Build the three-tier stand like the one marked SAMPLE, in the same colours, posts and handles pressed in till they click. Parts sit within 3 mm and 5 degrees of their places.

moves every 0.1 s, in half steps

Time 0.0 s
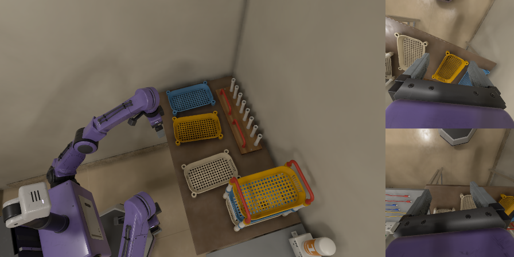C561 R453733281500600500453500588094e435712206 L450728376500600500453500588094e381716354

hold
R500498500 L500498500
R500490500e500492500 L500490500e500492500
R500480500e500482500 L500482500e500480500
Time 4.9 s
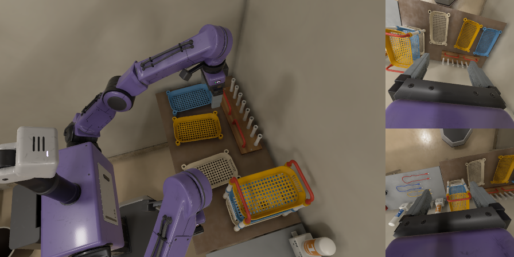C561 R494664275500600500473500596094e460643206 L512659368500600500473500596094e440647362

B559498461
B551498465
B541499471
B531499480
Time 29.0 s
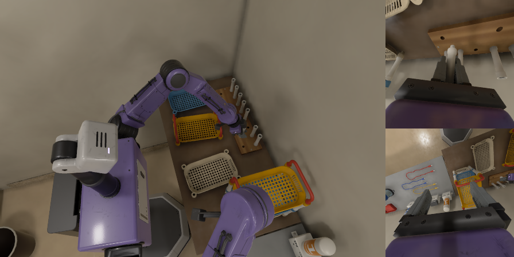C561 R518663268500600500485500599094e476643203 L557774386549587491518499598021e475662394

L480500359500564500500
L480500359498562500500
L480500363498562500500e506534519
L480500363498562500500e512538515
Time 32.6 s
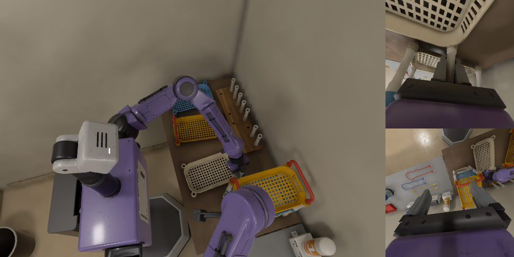C561 R518663267500600500485500599094e476642203 L550784333526587457586500552021e484681394

L498512500
hold
hold
L500496500
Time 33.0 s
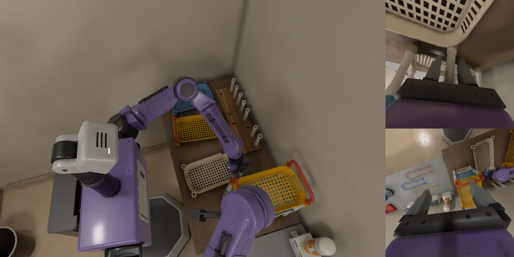C561 R518663267500600500485500599094e476642203 L549785333526587457586500552040e484682394

L500472500
L500440500
L500404502
L501384506
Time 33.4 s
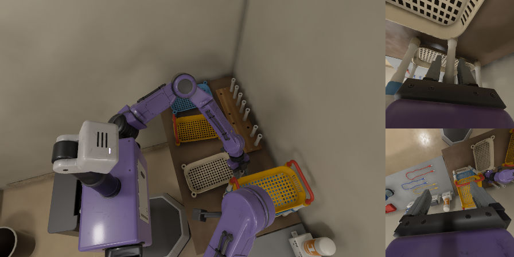C561 R518664267500600500485500599094e476642203 L549776333526587457586500552040e482676394

L506376521500498500500
L515384545500496500500e452458536
L525414576500492502500e455484545
L536450603500488502500
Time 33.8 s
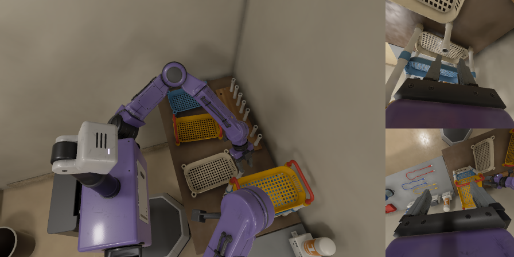C561 R518664267500600500485500599094e476643203 L552756339527587458584500554040e474667400

L540488620500486502500
L543510626500486500500
L543526626500486500500
L540530624500486500500
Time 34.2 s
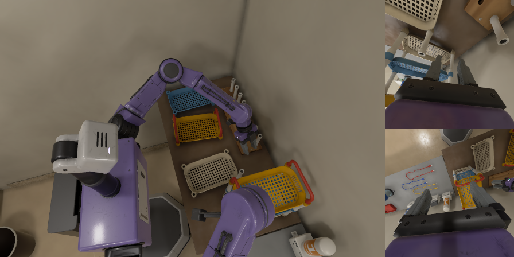C561 R518663268500600500485500599094e476643203 L559756361530587460579501561040e470673407

L540534624500486500500
L540534624500486500500
L540534624500486498500
L540530618502486498500
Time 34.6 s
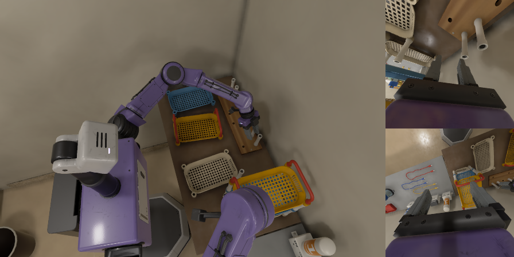C561 R518663267500600500485500599094e476643203 L566762383533587462574501567040e471681410

L532526601502488500500
L525520578502490500500
L515512545
L508506519
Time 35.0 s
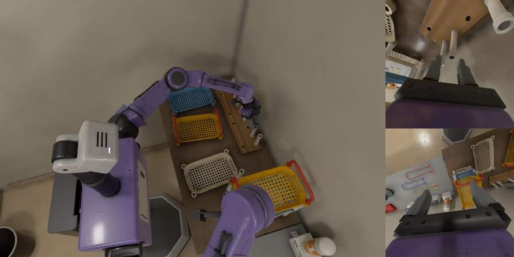C561 R518664268500600500485500599094e476643203 L571766398535587465570501572040e473688409

hold
hold
hold
L506520495
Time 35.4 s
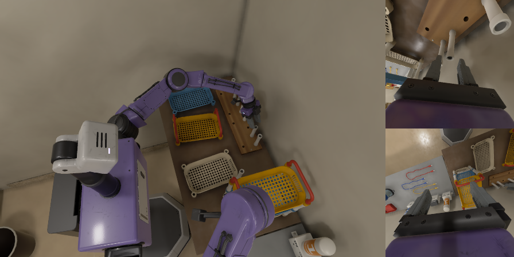C561 R518663267500600500485500599094e476643203 L571766399536587465570500572040e474689409

L511544489
L516570482
L520584480500498498500
L516586484
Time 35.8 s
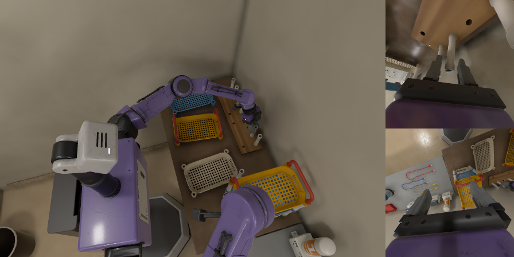C561 R518664267500600500485500599094e476642203 L574778396536587465570500572040e478695406

L513576488
L506560495
L502546498
L500526500
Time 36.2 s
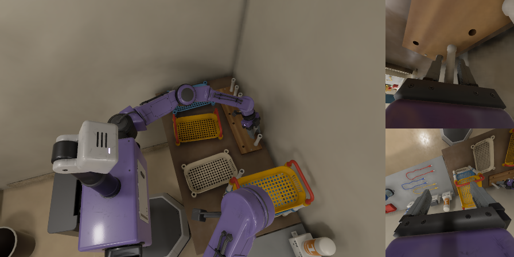C561 R518663267500600500485500599094e476642203 L575789395536586465569500572040e481704402

L500512500
hold
hold
L500500500500500500460
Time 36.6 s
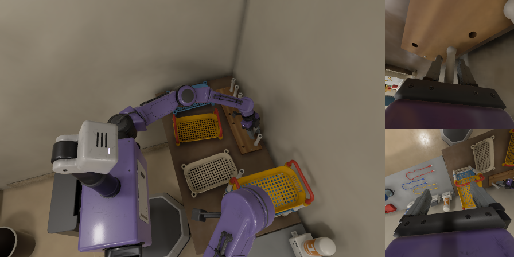C561 R518664267500600500485500599094e476643203 L575790395537586465569500572040e481705401

hold
hold
hold
L500496500
L498472500
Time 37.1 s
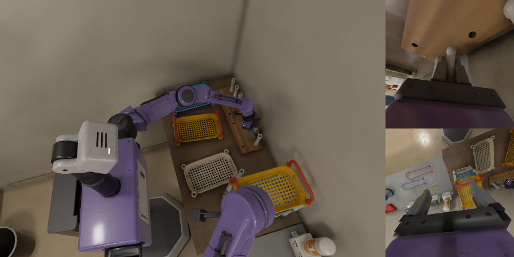C561 R518664267500600500485500599094e476643203 L575789395536586465569500572021e481705401

L496444496500502500500
L477426478500508500500e470438538
L455426455500516500500
L430448431500524500500
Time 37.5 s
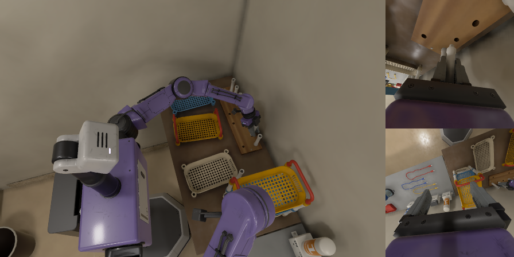C561 R518664267500600500485500599094e475643203 L574781393536586465571500571021e477695407

L414472417500530502500
L407490408498534502500
L405498404498536502500
L405500404498534500500
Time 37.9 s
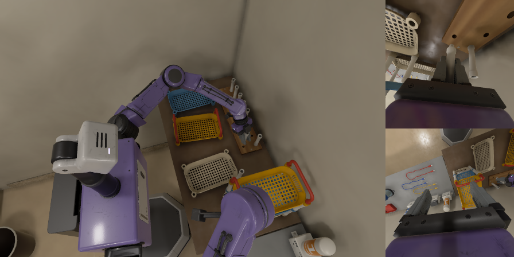C561 R518663267500600500485500599094e475643203 L557775377528586458584499555021e470686413

L403498404500534500500
L403498404500534502500
L403496406500536502500
L403498406500536502500e490484503
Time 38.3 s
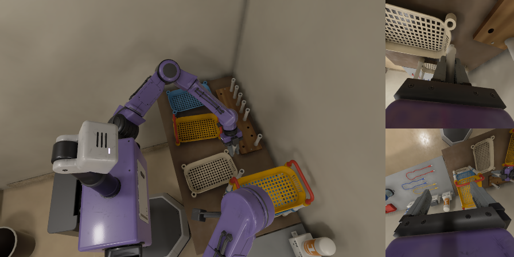C561 R518663267500600500485500599094e475643203 L540775360519587454593499537021e466681414

L403498406500534500500
L403498406498534500500
L405498408498534500500
L405498408500534502500
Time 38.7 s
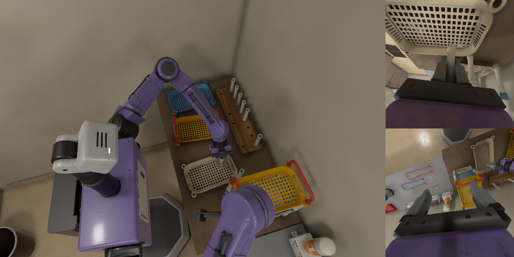C561 R518664268500600500485500599094e476642203 L523774344509586450599499516021e465678414

L405498408500534502500
L403498408500534500500
L403498410500534500500
L405496412500534500500e534484460
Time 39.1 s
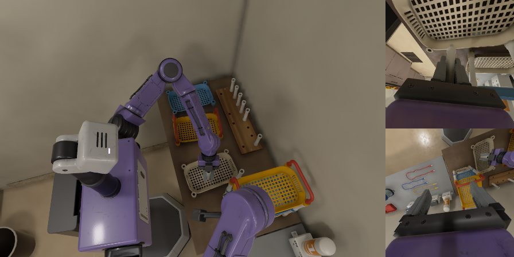C561 R518664267500600500485500599094e476642203 L506774327499587450600499496021e470673408

L412496415500532500500e537486454
L423498428498526500500e533488456
L439498444498520500500
L464498466498512502500
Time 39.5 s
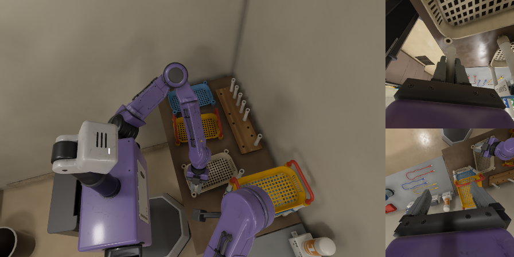C561 R518663267500600500485500599094e476642203 L492774314490587451598499479021e476670400

hold
hold
L500500502500500500500
hold
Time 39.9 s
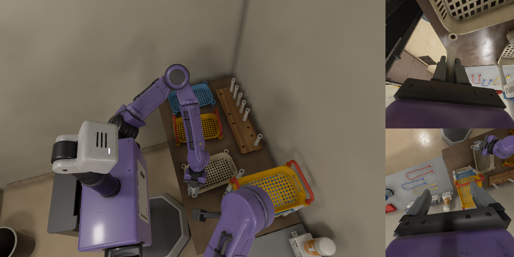C561 R518664268500600500485500599094e476642203 L490774312488586451597500476021e477670399

L500504500
L500518498
L500536498
L500544500
